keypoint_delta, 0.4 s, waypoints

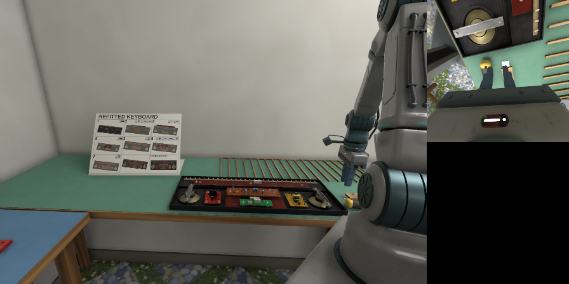R 486 360 673, 0 100 1, 18 -1 98, 21. Base. Camera 445, 0 30 95, 100 -1 0

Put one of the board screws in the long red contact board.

R646515514498500502507499500 B500500500
